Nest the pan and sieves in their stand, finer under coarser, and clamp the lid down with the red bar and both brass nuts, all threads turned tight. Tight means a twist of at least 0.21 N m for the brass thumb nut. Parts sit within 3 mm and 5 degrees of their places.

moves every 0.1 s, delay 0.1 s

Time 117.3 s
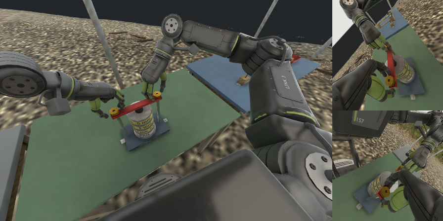C552 R490577336500600499436499423043t515518624i524576625m506576625r490540566l479539560e571540333 L452578313500600501436500423043t515482624i524424625m506424625r490460566l478461560e384508243 E478552

R500499499500467500500e470497506 L501499500500467500500e520479504
R500500499500468500500 L501499500500467499500e509496511
R499499499501467500500 L500499500500465499500e505505518
R499499499501459500500e465495502 L500499500500458499500
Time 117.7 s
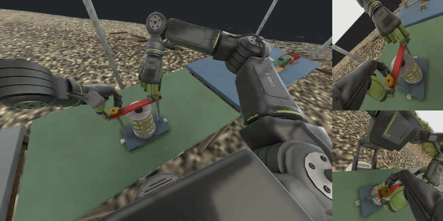C552 R490577336500600499480499402043t515518624i524576625m506576625r490540566l479539560e558540336 L451578313500600500480500402043t515482624i524424625m506424625r490460566l478461560e392498244 E478552

R499499499500450500500e461482498 L501499499500450499500e537484529
R500499498500446500500e462461492 L502499499500446500500
R501499498500450500500t500504500i500496500m500495500e468452486 L502499500500449500500t500496500i500504500m500504500
R501498499500466500500t500503500i499499500m500499500e479466488 L502499499500465500500t500497500i500503500m500502500
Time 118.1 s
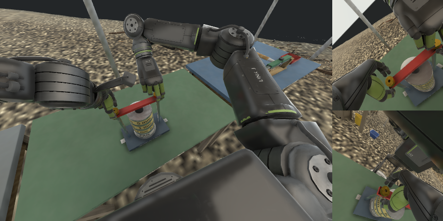C552 R489577336500600500547500412043t515518624i524576625m506576625r490540566l479539560e544532335 L452578313500600500547500412043t515482624i524424625m506424625r490460566l478461560e405493254 E478552

R500498499500484500500t501516497i499492499m500493498r500500498l500501498 L501499499500484500500t501484497i499507499m500507498r500500498l500500498
Rt500504500i500496500m500495500r500501500l500500499 L500499499500495500500t500496500i500504500m500504500r500499500l501500500
R499500499500499500500t500502501r500500501 Lt500498501i500504501r500499500
Rt500495501i500497501m500497501r500500501l500500501 Lt500505501i500502501m500502502r500500501l500500501
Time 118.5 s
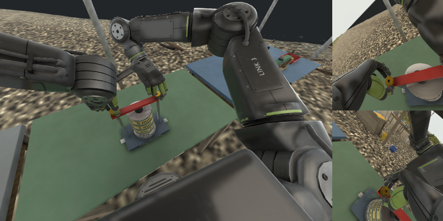C552 R489577336500600500573500432028t515527623i523570625m506570624r490540565l479539559e538523332 L452578313500600500573500432028t515474623i524430625m506430624r490460565l479461559e414491260 E478552

Rt501507499i499497500m500497499 Li500504500m500503500
Rt502524492i498489497m500490496r500500497l500501498 Lt501491498i499505499
Rt504538484i498482494m499483492l501500497 Lt502474493i498512497m500510496r500500497l500500498
Ri498482494r500500497l501500497 Lt504461485i497519494m500516493l501500497
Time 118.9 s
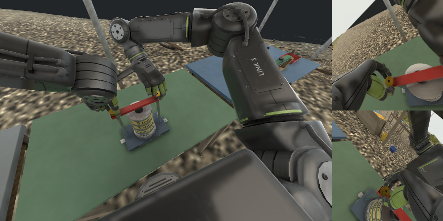C552 R489577336500600500573500432025t516527624i523568625m506567625r490540566l479539559e538523332 L452578313500600500573500432029t515476624i524433626m506432625r490460566l478461560e414491259 E478552

R500499499500502500500t504533486i498481494m499483493r500500497l501501498 L500499499500502500500t503470489i498516495m500513495r500500497
R501499499501521500500t503531488i498482494m500484494r500500497l501500498e508499501 L500499499500521500500t502479493i499512496m500509497r500500497l501499497
R501499499501543500500t503527490i498484495m500486495r500500497l500500498 L499499499500542500500t502482495i499510497m500507498r500500497
R501499499500553500500t502523492i498488496m501490496r500500497l500500498e530500502 L499499499500553500500t501485496i499508498m500505498r500500497l501500498e449520473
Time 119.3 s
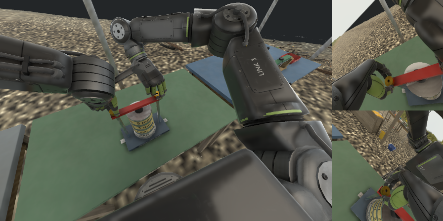C552 R489577336500600500564500424023t515529623i524567625m505565624r490540562l479540556e539523332 L452578313500600500565500424024t515472624i524434625m506433624r490460563l479461557e411492258 E478552

R501499500500554500500t502517495i498491498m500492498l500500498 L499499499500554501500t501488496i499506498m500504498r500500497l500500498
R501499499500549500500t502511497i498494499m500495499r500501497l500501498 L500499499501549501500t500488497l500500498
R501499499500543500500t502506499i499497500m500498500l500501498 L500499499501543500500i499507498r500499497l500500498
R501499499500539500500t502505499i499498499e537511498 L500498499500539500500t500484496i498510498m500507498l500499498e476523486
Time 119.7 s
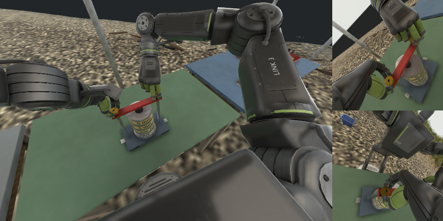C552 R490577336500600500493500400024t514528624i524567625m506566625r490540559l479540553e554523332 L452578313499600500494500400025t516472624i524433625m506433624r490460559l479460554e391502247 E478552

R501499499500537501500t501506499i499497499r499501499l500501499 L500498499500538500500t500486496i499508498m500505498
R501499499500536501500t501509498i499496499m500497499 L500499499500537500500t500487496r499499499e476540501
R501499499500537500500t502512497i499494499m500495498r499501499 L500499499501537500500t500488497l500499499
R500499499500538500500t502514497i499493499m500494498r500501499 L499499499500538500500t500488497i499507498m500504499r499499499
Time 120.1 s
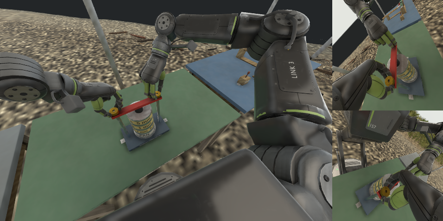C552 R490577336500600500441500419026t515526624i524568625m506566625r490541557l478541552e569525330 L452578313500600499442499419025t516472624i524433625m506433624r490459557l479459552e381514244 E478552

R501499499500540500500t502515496i499492498m500494498e528490485 L500499499500541501500m500505499r500499499
R501499498500541500500i499493498r500501499 L500499499500542500500t500487496i498508497m500506498r500498499
R500499498500542500500t502514497e520480481 L500499499500543500500t500488497i498508498m500505498
R500499498500543500500t503515496m500493498 L500499499501544500500
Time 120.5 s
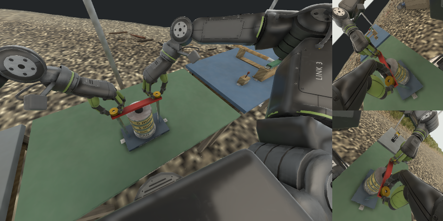C552 R490577336500600500406500465024t514527624i524567625m506566625r490542556l478542551e582521324 L451578313500600499407500464025t516472624i524433625m506433625r490458556l478458551e378528251 E478552

R500499498500541500500t504517495i499492498e503464477 L500499499501542500500t500487496m500506498
R500499498500537500500 L500499499500537500500
R499499498500535499500 L500499499500535501500t500486496e519503526
R499500498500534499500t504515496i499493498 L500499499500534501500t500485496i499509498
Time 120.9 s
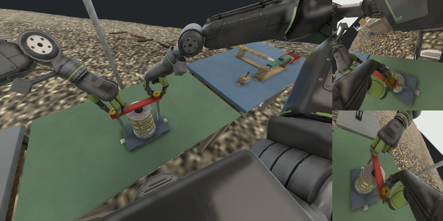C552 R490577336499600499403499524024t514527624i524567625m506566625r490543556l478542551e584507314 L451578313500600500403500524025t516473624i524433625m506433625r490457556l478458551e384534263 E478552

R500500498501532499500e470461478 L500499498500531500500t500484496
R500500498501530499500e476477487 L500499498500530500500t501481494i499510497m500507497
R499500498500530499500t504514496e481490498 L500499499501530501500t501479494i499511497m500508497
R499500498500535499500e481499508 L500499499501534501500t501481494i499510497
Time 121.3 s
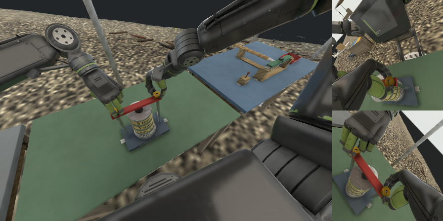C552 R490577336499600500425500566024t514527624i524567625m506566625r490543556l478542551e574491305 L452578313501600500425501566024t515473624i524434625m506433624r490457556l478458551e392536273 E478552

R499500498501545499500e473506517 L500499499500544501500t501484495i498508497m500506498e530495522
R498500499501542499500t502508498i499496499m500496498e473509520 L500499499500541501500t500491498i499504499m500503499e528488518
Rt500501500i500499500m500499500e486511517 Lt500499500i500501500m500501500
R498500498500494499500t500498500i500502500m500502500e512521517 L500499498500494500500t499502500i500498500m500498500
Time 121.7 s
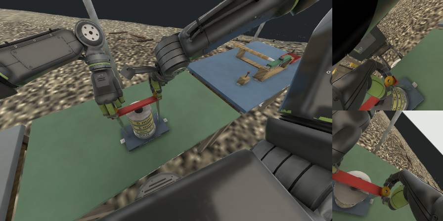C552 R490577336499600500472500596025t515527624i524567625m506565625r490543556l478542551e565492310 L452578313500600500473500596025t516473624i524433625m506433624r490457556l478458551e403533281 E478552

R499500498500469499500t500496500i500504500m500504500e539538520 L499500498500469500500t499504500i500497500m500496500e481499486
R500500499500456500500t501492500i500509500m500509500r500499502l500499501 L499500499500455500500t500507500i500491500m500491500r500501502l500501501
R500499500500455500500i500507500m500509499r500499504 L499499499500454500500t500508500i500492500m500493500r500502503l501502503e471498475
R500498500501458500500m500506500l501498505 L499498498500458499500t500505500r500502507l501502505
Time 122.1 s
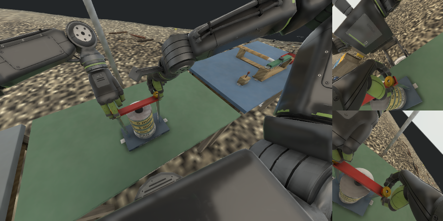C552 R490577335500600499442501582034t514523624i524571625m506571625r490542556l478541551e577505316 L452578313500600500442500582033t515477624i524429625m506429625r490457556l478458551e397532276 E478552

R499498500501460501500m500501500r500499506l500499504e523535508 L499498498501460499500m500499501r500500505l500501503e475495472
R499498500500461501500l500499503e517544514 L499499498501461500500r500501503
R501499500500460500500r500499505l500500502e508548517 L499499499500461500500r500500502l500500502
R501500500501458500500r500500502e500545517 L500499499500459499500r500500502
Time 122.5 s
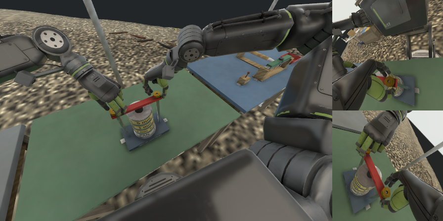C552 R489577336500600500406500535043t515518624i524576625m506576625r490541563l478540556e587520320 L452578313499600500406499534043t515482624i524424625m506424625r490459562l478460555e386530265 E478552

R500500500501456500500r500500502l501500502e488543519 L500499499501457499500r500500502
R500499499500455500500 L500499498501456499500r500500502l501500502
R500499499500456500500l500500502 L500498498500456499500
R499499499500457501500 L500498498500457499500r500501501e503468477
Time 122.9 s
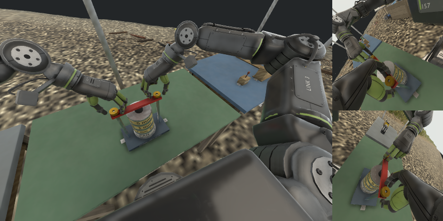C552 R490577336500600500404500472043t515518624i524576625m506576625r490540565l479539558e584537327 L451578313499600500404500471043t515482624i524424625m506424626r490459565l478461558e379524251 E478552

R499499499500460500500l500500501 L501498499500461500500r500501501l500500501e512459482
R500499499501464500500 L502498499500465500500e521454487
R500500499501467500500 L501499499500467499500
R500500499500468500500 L501499499501467499500
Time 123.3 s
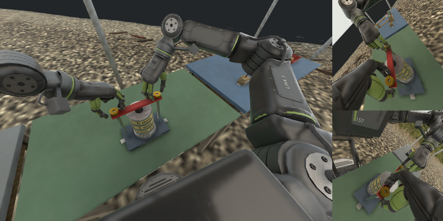C552 R490577336500600500436500423043t515518624i524576625m506576625r490540566l478539559e571540333 L452578313499600500436499424043t515482624i524424625m506424626r490460566l479461559e384508243 E478552

R500499499500468500500e470497506 L501499499500467500500e521477503
R500499500500468500500 L501499499500467500500e510494511
R499499500501467500500 L500499500500466499500e505504517
R499500499501459500500e465497502 L500499501500459499500e516498524
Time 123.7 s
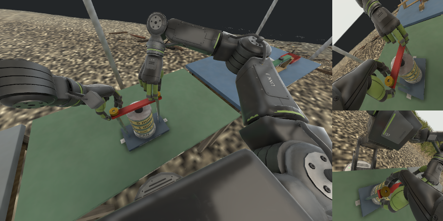C552 R490577336500600499479499402043t515518624i524576625m506576625r490540566l478539559e559540336 L452578312499600500478500402043t515482624i524424625m506424626r490460566l479461559e392498244 E478552

R499500498501451500500e462485499 L501499500500450500500
R500499498500447500500e462464493 L502499499500447500500
R501498499500448500500t500503500i500497500m500497500e466450486 L502498499501448500500t500497500i499503500m500504500
R501498499500464500500t500502500i499498500m500498500e478464488 L501499499501463500500t500490500i499511500m500506500
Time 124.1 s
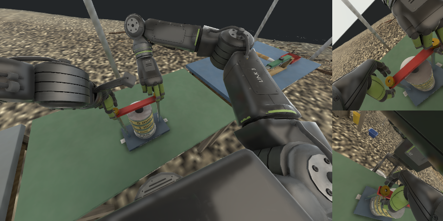C552 R489577336500600500546500411043t515518624i524576625m506576625r490540566l478539559e544532335 L452578313500600500545500411043t515482624i524424625m506424626r490460566l479461559e405493254 E478552

R500499499500483500500t501515498i499493499m500493498r500500499l501500499 L501499499500482500500t500490500
R499500499500494500500t500504500i500496500m500495500r500500501l501500500 Lt500496500i500505500m500506500
Rt500503501 Lt500497500i500499500m500505500
Rt500495501i500502501m500497501r500500501 L500500499500500500500t501491498i500505499m500505498r500500499
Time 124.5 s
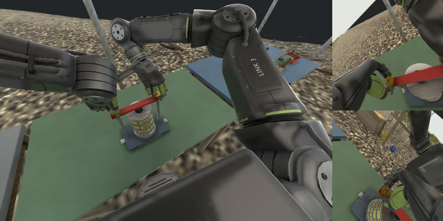C552 R489577336500600500573500432029t515527623i523570625m506570624r490540565l479539559e538524332 L452578313500600500573500432028t515475624i524432626m506431626r490460566l479461559e415491259 E478552

Rt500501500i500499500m500499500 Lt503477493i499512497m500509496r500500497l500500497
Rt502519495i499491498m500492497r500500498l500500499 Lt502480494i499511497l501500497
Rt504535487i498482495m500485494r500500497l500500497 Lt502483495i499508498m499507497r500500497
R500499500500502500500t504538482i497480493m499481491 L500499500500501500500t502485496r500500497l501499498
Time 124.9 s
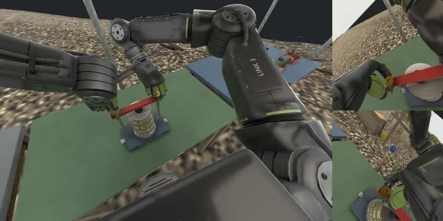C552 R489577336500600500573500432027t515527624i524570625m506568625r490540566l479539559e538524332 L452578313500600500573500432024t515472624i524434625m507433625r490460564l479461557e415491260 E478552

R501499499500519500500t504534484i497481494m499483492r500500497e507498500 L500499499500518500500t502486496m500506498l501499498
R502499498501540500500t504533486i498480494m499482493r500500497l501501498 L500499499500541500500r500500497l500500498
R501499498500553500500t504530487i498482495m500484494l501501498e530499502 L500498498500553500500t502484495r500500497l500500498
R501499498500556500500t503528489i498485496m501487495r500500497l500501498 L500498498500555500500t501487496i499506498m500505498l500500498
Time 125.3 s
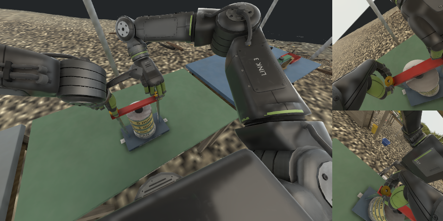C552 R489577336500600501551501414023t515530623i524568625m505566624r490540562l479540556e542523332 L452578313500600500550500414024t516473624i524434625m506434625r490460561l479460555e407493255 E478552

R501499499500550500500t502523492i498488497m501490497l500500498 L500499498501550500500r500499497l500499498e458527475
R501499499499543500500t501518495i498491498m501493498r500500497l500500498e536506499 L500498498501543500500t500488497m500505498l500499498
R501499498500538500500t501513496i499493498m500495498l500500498e537513499 L500498499500539501500
R501499498500537500500t501510497i499495498m500496498r500501497l500501498 L500498499500537501500t500484495i498510497m500508497r500499499l500499499e477529495
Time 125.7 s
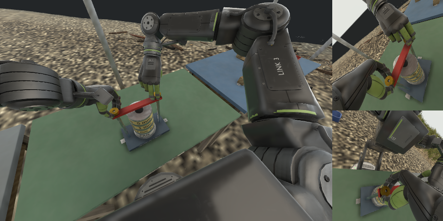C552 R490577336500600500480500402024t515528624i524568625m506566625r490540559l479540553e558523332 L452578312500600500480500402024t516472624i524433625m506433625r490459557l479459552e389503245 E478552

R501499499500536501500t502509498i499496499m500497499 L500498499501537500500t500485496i498509498m500507498e475542501
R500499499500536500500t502511497 L500498499501537500500t500484496i498510498m500508498r499498499e477551508
R500499498500538500500t503518495i498492498m500493498r499502500 L500498499500539500500i499509498e483555515
R500499498500542500500t503524492i498489497m500490496r499502500 L500499499500543501500t500485496e492555523
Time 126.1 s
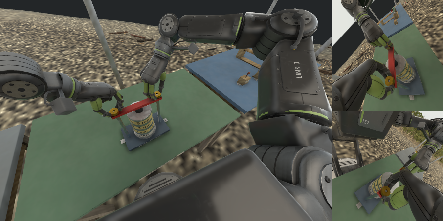C552 R490577336500600500432500427025t514527624i524568625m506566625r490541557l478541551e572524329 L452578313500600500432500427024t516472624i524434625m506433625r490458556l478458551e379520245 E478552

R500499498500544500500 L499499499500545500500t500487496i499508498m500506498
R500499498500544500500t504524492r500501499 L500499499500545500500t500489497i499507498m500505498
R500499498501543500500m499491497 L500499499501544500500t500491497i499506498m500504498
R500499498501541500500t504523493e504466478 L500499499501541500500t500491498i499505499
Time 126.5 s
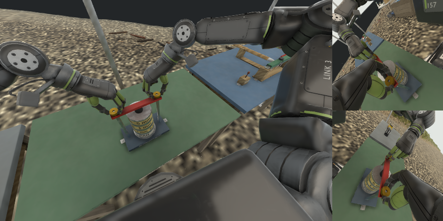C552 R490577336500600499402500481024t514528624i524567625m506566624r490543557l478541551e583519321 L451578313500600499402500481024t515473624i524434625m506433625r490457556l478458551e378537255 E478552

R499499498500537500500 L500499499500537500500
R499500498500534500500t504521494i499491498e481453476 L500499499500534501500t500488497i498506498m500505498
R499500498501533499500t504519495m501493498 L500499499500533501500t500484496i498508498m500506498
R499500498501532499500t504518495i499493498m501494498e469460477 L499499498501532500500t501482495i498509498m500507498e520496521
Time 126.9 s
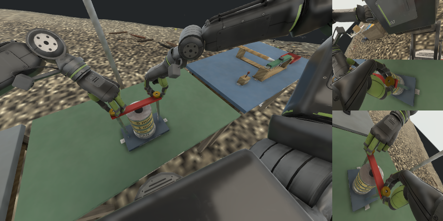C552 R490577336499600499407500536024t514528624i524567625m505565624r490543556l478541551e582503312 L452578313500600500407500537025t515473624i524434625m506434625r490457556l478458551e386541267 E478552

R499500498500531499500t504516496i499494499e476477487 L499499498501531500500t501480494i499510497
R500500499500531499500t505515496i499495499m500495498e482491499 L500499499500531501500t501482495
R499500499501538499500t506513497e480500510 L501499499500538501500t500488497i499506498m500504498r500499499e526495522
R498500499501548499500t505512497e472507519 L501499499501548501500e532481521
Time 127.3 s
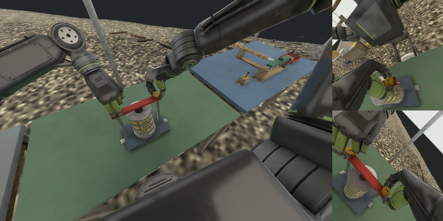C552 R490577336499600499433500574024t514528624i524567625m506567625r490543556l478541551e572491306 L452578313501600500434501575024t515473624i524434625m506434625r490457556l478458551e394540276 E478552

R498500499501538499500t502506499i499497500m500497500e475510520 L500499499501538501500t500494499i499503500m500502500e525477514
R498499499t499500500i500501500m500501500e489511515 L500499499500516501500t499500500i501500500m500500501r500501500
R498499499500489499500t499498500i500503500m500503500e518525517 L500499499500488500500t499502500i500498500m500498500
R499500499500465499500t500496500i500504500m500504500e542540518 L499500498500464500500t499504500i500496500m500495500e479498484
